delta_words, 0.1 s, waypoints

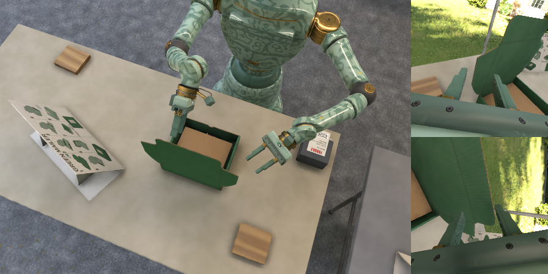R -80 1033 483, -27 62 -74, -22 -79 -58, 56. L 184 1123 400, -81 30 -50, -52 1 85, 46. Base. Camera 2140, 1 91 41, 100 -1 0

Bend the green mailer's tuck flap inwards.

R left 6 up 17 near 6 tipaway 0 L left 1 up 3 near 18 ccw 3 tipleft 4 B500500500
